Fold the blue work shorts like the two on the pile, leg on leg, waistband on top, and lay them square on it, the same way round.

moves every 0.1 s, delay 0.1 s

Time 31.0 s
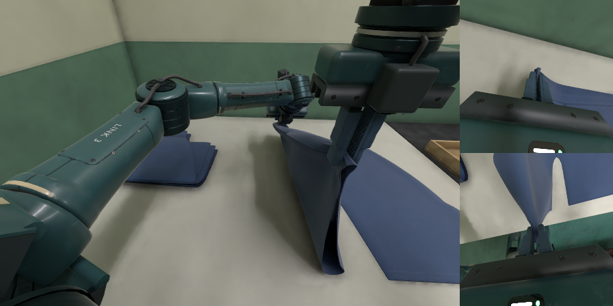C537 R536540300500600500600500493010e594493254 L543577403505567574600500493005e470537334 E526537

hold
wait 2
B501498500
B502494500
B504488500
R501500500500500501500 B506482500
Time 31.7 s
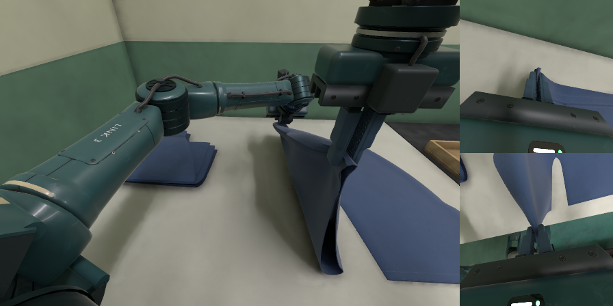C537 R536540300501600500600499493010e595493254 L543578403505567574600500493005e471537334 E526537

B509477500
B510473500
R500499500 B511470499
R500499499 B512467499
B514465500
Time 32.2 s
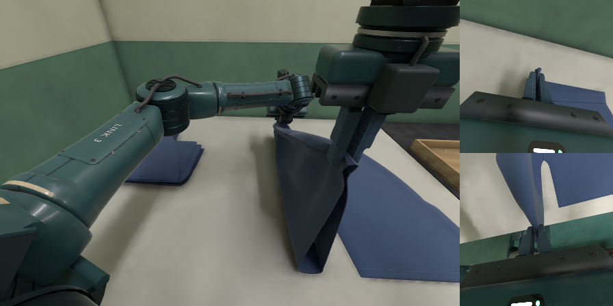C537 R536540300500600500600500493010e595493254 L543578403505567574600500493005e470537334 E526537

B514463500
B514462500
B514462499
B514462500
B513464500
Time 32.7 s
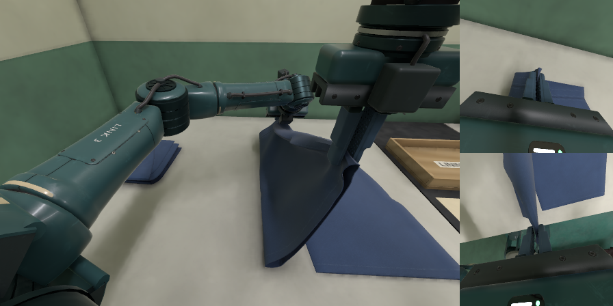C537 R536540300500600500600500493010e595493254 L543577403505567574600500493005e470537334 E526537

B512467500
B511471499
B510474499
B508478500
B506483500
